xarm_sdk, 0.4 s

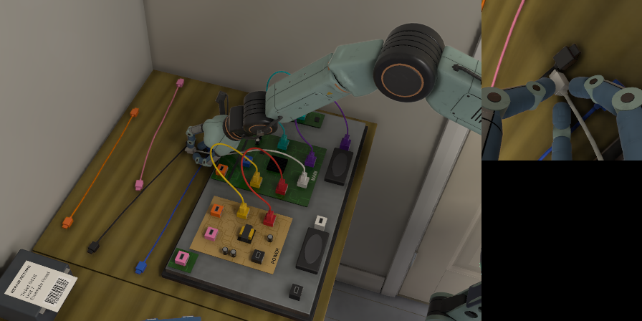R 767 -76 843, 64 -8 -76, -77 -5 -64, 17, tips 0 -15 147, 14 8 147, -15 9 147. Base. Camera 368 783 1907, 21 -61 -76, -95 -32 0
arm.set_servo_cartesian([766.7, -76.1, 843.4, -139.9, -5.6, -90.8])
arm.set_gripper_position(102)
arm.move_thumb(0.0, -15.4, 146.8)
arm.move_index(14.1, 8.1, 146.8)
arm.move_middle(-15.4, 8.9, 146.7)
base.move(0.0, 0.0, 0.0)

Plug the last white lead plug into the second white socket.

arm.set_servo_cartesian([766.7, -76.2, 835.6, -140.0, -5.4, -90.7])
arm.set_gripper_position(11)
arm.move_thumb(0.0, -7.5, 146.8)
arm.move_index(6.8, 3.7, 146.9)
arm.move_middle(-8.2, 4.7, 146.7)
